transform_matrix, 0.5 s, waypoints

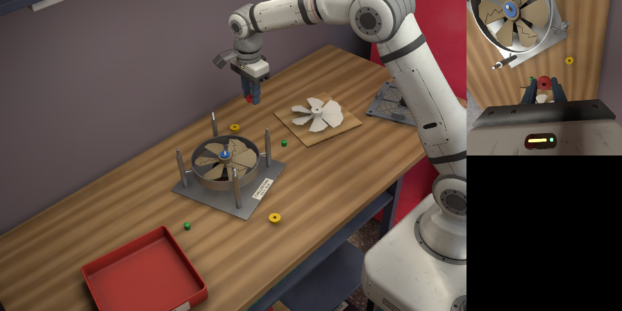R 649 66 174, 0 1 -100, 100 -8 0, 29. Camera -188 773 941, 60 -44 -66, -66 -75 -9
matrix: 0.080 0.997 0.002 0.649 0.997 -0.080 0.006 0.066 0.007 0.002 -1.000 0.174; gripper: 0.029

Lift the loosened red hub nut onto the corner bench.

matrix: 0.899 0.439 -0.001 0.661 0.439 -0.899 0.001 0.036 0.000 -0.001 -1.000 0.079; gripper: 0.019
